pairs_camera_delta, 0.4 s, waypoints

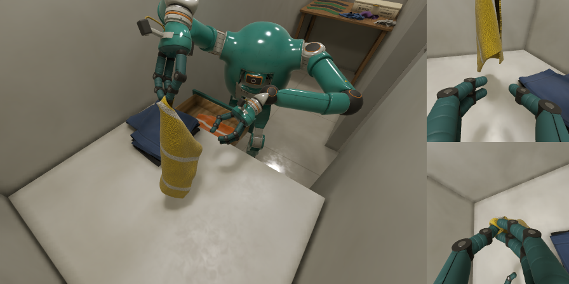R -103 -108 441, -17 98 11, -69 -19 70, 0, tips 0 -7 146, 12 7 148, -12 2 146. L 18 -28 687, -79 61 -8, -55 -64 54, 36, tips 0 27 145, 12 -26 147, -12 -26 147. Base. Camera 1490, 2 -65 -76

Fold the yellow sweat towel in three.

R: position x=+0 y=+0 z=+0 thumb thumb_x=+0 thumb_y=+15 thumb_z=-8 index index_x=+0 index_y=-14 index_z=-6 middle middle_x=+0 middle_y=-9 middle_z=-5 | L: position x=-17 y=+4 z=+1 rotation rx=-0.1 ry=-1.2 rz=-1.1 grip=-6 thumb thumb_x=+0 thumb_y=-4 thumb_z=+0 index index_x=+0 index_y=+4 index_z=-1 middle middle_x=+0 middle_y=+4 middle_z=-1 | base forward=+0 left=+0 turn_left=+0.0
